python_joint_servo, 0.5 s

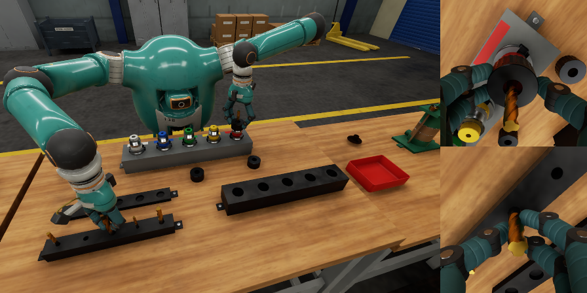R joints 117 56 -89 67 -76 86 -13, 628 -225 68, 0 0 -100, -68 -74 0, 0, tips 0 -9 145, 12 14 148, -12 1 144. L joints 142 83 -100 135 -65 79 109, 352 189 127, 1 0 -100, 83 55 1, 37, tips 0 28 145, 12 -27 146, -12 -27 146. Torso joints 408. Base. Camera 969 -61 549, -74 22 -63, 26 96 3
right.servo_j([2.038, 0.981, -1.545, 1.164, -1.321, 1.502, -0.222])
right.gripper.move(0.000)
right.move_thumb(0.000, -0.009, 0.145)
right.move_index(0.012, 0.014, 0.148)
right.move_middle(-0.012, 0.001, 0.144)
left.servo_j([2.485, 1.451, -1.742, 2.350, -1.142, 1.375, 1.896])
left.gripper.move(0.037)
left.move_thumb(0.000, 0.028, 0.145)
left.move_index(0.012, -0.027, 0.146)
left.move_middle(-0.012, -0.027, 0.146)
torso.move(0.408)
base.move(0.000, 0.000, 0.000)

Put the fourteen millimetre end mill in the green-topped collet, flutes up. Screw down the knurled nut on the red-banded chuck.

right.servo_j([2.068, 0.985, -1.536, 1.154, -1.310, 1.539, -0.226])
right.move_thumb(0.000, 0.002, 0.140)
right.move_index(0.012, -0.001, 0.143)
right.move_middle(-0.012, 0.000, 0.143)
left.servo_j([2.419, 1.449, -1.663, 2.349, -1.150, 1.402, 0.872])
left.gripper.move(0.022)
left.move_thumb(0.000, -0.002, 0.133)
left.move_index(0.012, -0.004, 0.138)
left.move_middle(-0.012, -0.003, 0.139)
